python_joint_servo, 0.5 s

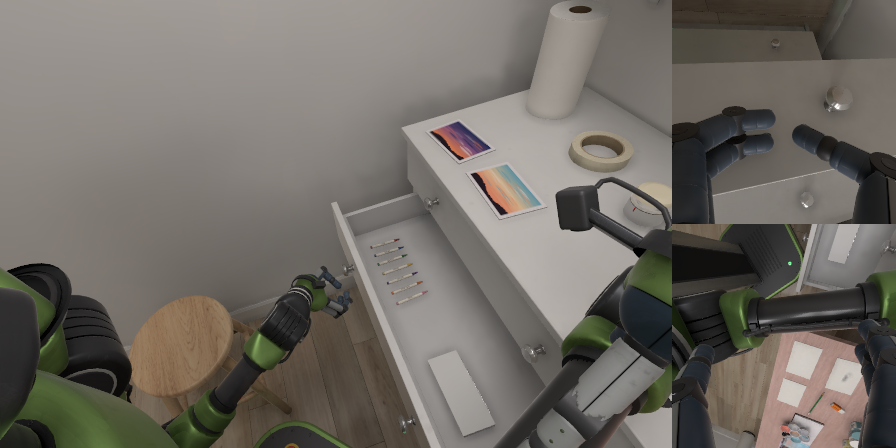R joints 23 78 119 -3 108 2, 256 -289 1066, -23 11 -97, 86 -44 -25, 126, tips 0 -75 146, 12 74 147, -12 74 147. L joints -20 -18 131 140 58 86, 502 119 556, 64 -30 -70, 62 75 24, 14, tips 0 15 129, 12 -15 131, -12 -15 131. Torso joints 224. Camera 117 -207 1361, 53 42 -74, 48 -87 -15
right.servo_j([0.404, 1.367, 2.077, -0.052, 1.892, 0.030])
right.gripper.move(0.126)
right.move_thumb(0.000, -0.075, 0.146)
right.move_index(0.012, 0.074, 0.147)
right.move_middle(-0.012, 0.074, 0.147)
left.servo_j([-0.354, -0.317, 2.288, 2.443, 1.004, 1.509])
left.gripper.move(0.014)
left.move_thumb(0.000, 0.015, 0.129)
left.move_index(0.012, -0.015, 0.131)
left.move_middle(-0.012, -0.015, 0.131)
torso.move(0.224)

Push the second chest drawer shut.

left.servo_j([-0.435, -0.171, 2.170, 2.380, 1.084, 1.547])
